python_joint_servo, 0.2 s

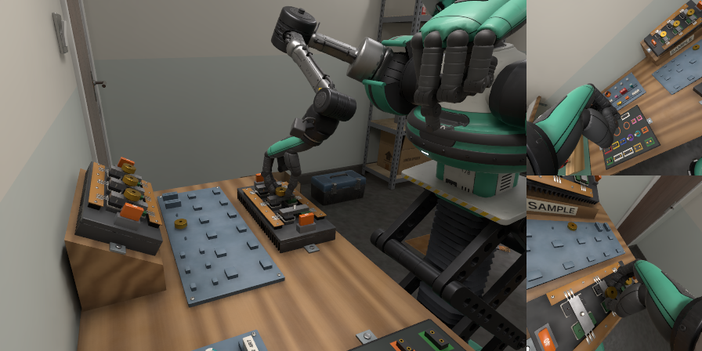R joints 125 29 -119 121 81 -96 146, 430 -126 73, 0 -1 -100, 52 -86 1, 22, tips 15 27 124, 24 65 125, 6 64 125, -10 43 56, -22 42 51. L joints 125 73 -78 123 89 -93 50, 431 243 305, 0 0 -100, -100 1 0, 0, tips 21 -44 81, 17 -48 125, 6 -43 74, -10 -40 66, -22 -38 60. Torso joints 223. Base. Camera 736 500 387, -36 -85 -38, -92 39 0
right.servo_j([2.186, 0.502, -2.082, 2.114, 1.418, -1.680, 2.546])
right.gripper.move(0.022)
right.move_thumb(0.015, 0.027, 0.124)
right.move_index(0.024, 0.065, 0.125)
right.move_middle(0.006, 0.064, 0.125)
right.move_ring(-0.010, 0.043, 0.056)
right.move_little(-0.022, 0.042, 0.051)
left.servo_j([2.186, 1.274, -1.365, 2.155, 1.549, -1.618, 0.865])
left.gripper.move(0.000)
left.move_thumb(0.021, -0.044, 0.081)
left.move_index(0.017, -0.048, 0.125)
left.move_middle(0.006, -0.043, 0.074)
left.move_ring(-0.010, -0.040, 0.066)
left.move_little(-0.022, -0.038, 0.060)
torso.move(0.223)
base.move(0.000, 0.000, 0.000)

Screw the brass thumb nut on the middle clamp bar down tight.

right.servo_j([2.262, 0.676, -2.161, 2.309, 1.142, -1.444, 2.133])
right.gripper.move(0.025)
right.move_thumb(0.015, 0.025, 0.124)
right.move_index(0.024, 0.068, 0.125)
right.move_middle(0.006, 0.067, 0.125)
left.servo_j([2.187, 1.272, -1.365, 2.156, 1.549, -1.620, 0.867])
left.move_thumb(0.021, -0.044, 0.080)
